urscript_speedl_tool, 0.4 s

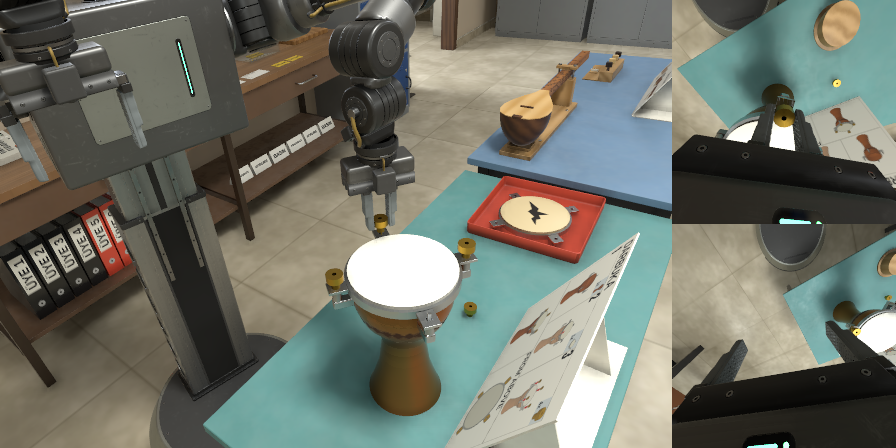R -330 235 539, 0 100 0, 80 0 60, 110. L 31 467 678, 0 100 0, 97 0 25, 26. Base. Camera 780, -6 57 82, 100 10 0

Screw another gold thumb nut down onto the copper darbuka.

speedl(in_tool([0.000, 0.000, 0.000, 0.00, 0.00, 0.00]), a=5) # right
rq_move(0) # right
speedl(in_tool([-0.001, 0.000, 0.003, 0.00, 0.00, 0.00]), a=5) # left
rq_move(208) # left
set_base([0.000, 0.000, 0.000])
